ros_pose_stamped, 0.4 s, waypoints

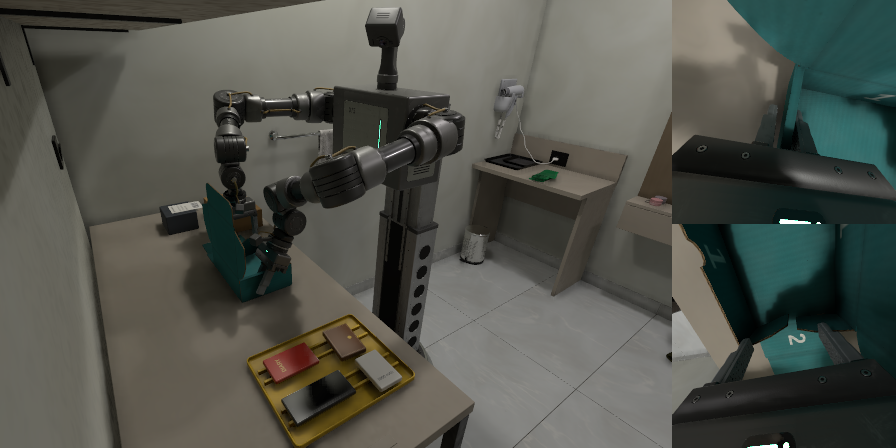R 517 -128 80, -3 0 -100, 100 2 -3, 91. L 556 99 32, 51 4 -86, -1 -100 -5, 20. Base. Camera 867 903 633, -52 -74 -43, -82 57 2
right_pose: {position: {x: 0.5166, y: -0.1279, z: 0.0802}, orientation: {x: -0.700, y: -0.714, z: 0.010, w: 0.011}}
right_gripper: {position: 0.0908}
left_pose: {position: {x: 0.5563, y: 0.0993, z: 0.0316}, orientation: {x: -0.964, y: 0.011, z: -0.265, w: 0.024}}
left_gripper: {position: 0.0202}
base: {forward: 0.0000, left: 0.0000, turn_left: 0.000}

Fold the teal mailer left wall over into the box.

right_pose: {position: {x: 0.5183, y: -0.1294, z: 0.0709}, orientation: {x: -0.701, y: -0.713, z: 0.009, w: 0.009}}
right_gripper: {position: 0.0911}
left_pose: {position: {x: 0.5587, y: 0.1046, z: 0.0142}, orientation: {x: -0.961, y: 0.007, z: -0.277, w: 0.023}}
left_gripper: {position: 0.0164}
